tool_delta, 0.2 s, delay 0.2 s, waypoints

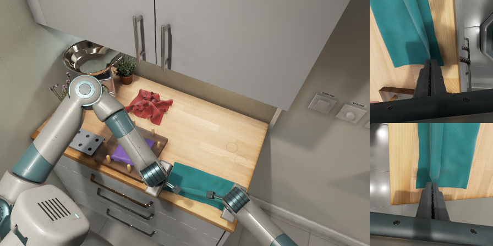R 249 1065 409, 14 94 31, 41 -34 85, 2. L -16 1064 494, 14 94 31, -40 34 -85, 2. Base. Camera 1092, 5 79 61, 100 -6 0

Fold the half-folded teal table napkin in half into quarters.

R500498501500500500502 L500503501500500500501 B500500500
